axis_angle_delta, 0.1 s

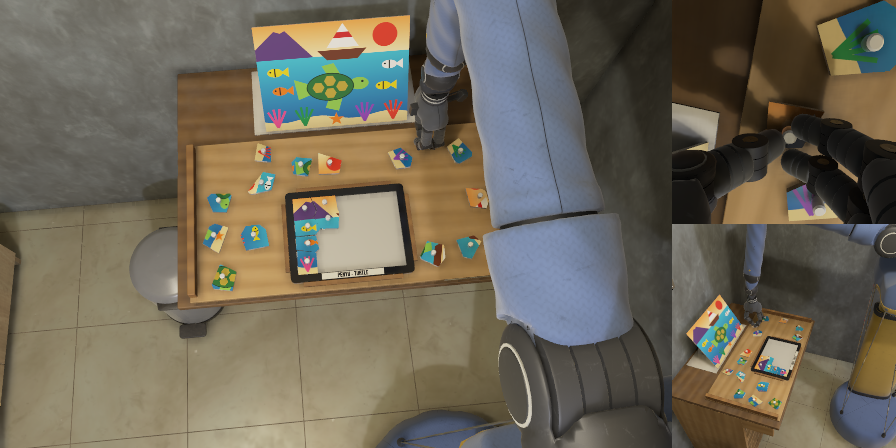R 11 -894 41, 0 1 -100, -12 99 1, 0, tips 0 -11 177, 15 15 179, -15 9 177. Base. Camera 322 -210 1348, -5 -35 -94, -99 14 0

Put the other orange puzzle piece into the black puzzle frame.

position: 0.0 0.0 0.3; gripper: 0.0; thumb: 0.0 0.5 -0.2; index: 0.0 -0.5 -0.2; middle: 0.0 0.0 0.0
base: 0.0 0.0 0.0
